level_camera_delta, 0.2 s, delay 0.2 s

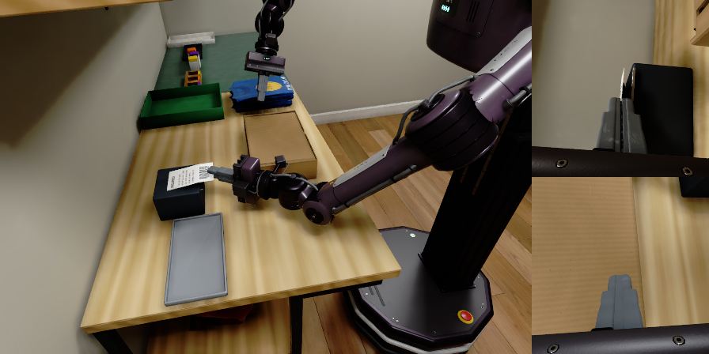R -39 390 881, -17 85 -50, -96 -27 -12, 0. L -157 461 617, -91 0 41, 0 100 0, 0. Base. Camera 548, -4 62 79, 100 6 0

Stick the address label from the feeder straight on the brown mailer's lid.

R501499500500500500501 L549452514500500500499 B500500500
